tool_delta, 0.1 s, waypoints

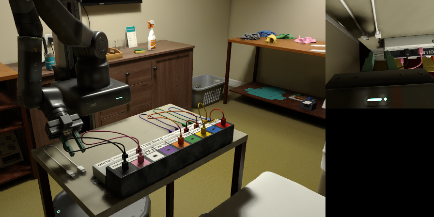R -277 496 860, 54 57 -61, 75 0 66, 28. Base. Camera 566, 0 38 93, 100 0 0

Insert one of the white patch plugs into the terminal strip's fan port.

R524500517 B500501500
